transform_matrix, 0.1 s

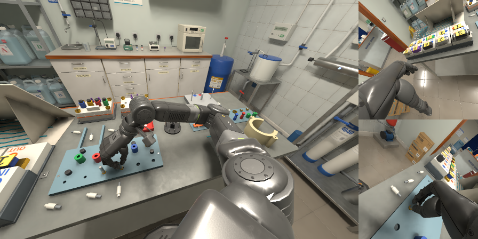R 384 -103 56, 2 5 -100, 26 96 5, 2, tips 15 39 125, 24 54 126, 7 57 126, -10 40 66, -21 39 60. L 260 523 329, 0 0 -100, -100 0 0, 96, tips 15 12 123, 21 -106 124, 4 -106 125, -13 -107 122, -28 -104 102. Base. Head -48 38. Camera 99 -63 474, 46 -59 -66, -74 -67 8
right matrix: -0.965 0.263 0.017 0.384 0.264 0.963 0.050 -0.103 -0.003 0.052 -0.999 0.056; gripper: 0.002; thumb: 0.015 0.039 0.125; index: 0.024 0.054 0.126; middle: 0.007 0.057 0.126; ring: -0.010 0.040 0.066; little: -0.021 0.039 0.060
left matrix: 0.001 -1.000 -0.004 0.260 -1.000 -0.001 -0.002 0.523 0.002 0.004 -1.000 0.329; gripper: 0.096; thumb: 0.015 0.012 0.123; index: 0.021 -0.106 0.124; middle: 0.004 -0.106 0.125; ring: -0.013 -0.107 0.122; little: -0.028 -0.104 0.102
base: 0.000 0.000 0.000
head: -0.841 0.655

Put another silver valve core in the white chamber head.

right matrix: -0.965 0.263 0.016 0.383 0.263 0.963 0.050 -0.103 -0.002 0.052 -0.999 0.056; gripper: 0.000; thumb: 0.016 0.049 0.122; index: 0.023 0.052 0.125; middle: 0.006 0.053 0.124; ring: -0.010 0.040 0.064; little: -0.021 0.039 0.058
left matrix: 0.001 -1.000 -0.005 0.260 -1.000 -0.001 -0.002 0.523 0.002 0.005 -1.000 0.329
